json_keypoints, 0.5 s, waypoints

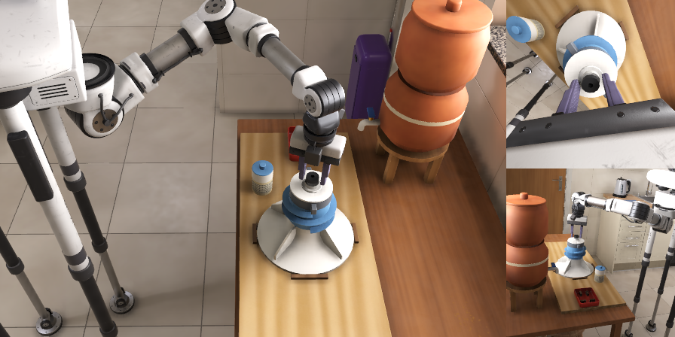R 689 -245 240, -1 0 -100, 80 -60 -1, 40. Camera 325 -967 1078, 20 67 -72, 96 -29 1
{"arm": {"points": [690.0, -244.9, 359.5, 665.1, -226.9, 239.8, 712.8, -262.7, 239.3]}}

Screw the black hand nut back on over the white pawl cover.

{"arm": {"points": [689.3, -245.1, 360.3, 665.4, -243.1, 240.5, 710.9, -246.5, 240.1]}}
